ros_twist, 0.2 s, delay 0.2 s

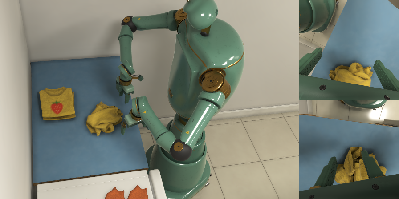R 370 -102 107, 2 1 -100, -35 94 0, 52. L 366 147 152, 6 -15 -99, 95 31 1, 110. Base. Camera 676 1267 1620, -22 -65 -73, -97 21 10

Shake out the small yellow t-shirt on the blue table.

right_twist: {linear: {x: 0.020, y: 0.047, z: -0.047}, angular: {x: -0.02, y: 0.10, z: -0.32}}
right_gripper: {position: 0.035}
left_twist: {linear: {x: 0.000, y: 0.000, z: 0.000}, angular: {x: 0.00, y: 0.00, z: 0.00}}
left_gripper: {position: 0.110}
cmd_vel: {linear: {x: 0.000, y: 0.000}, angular: {z: 0.00}}
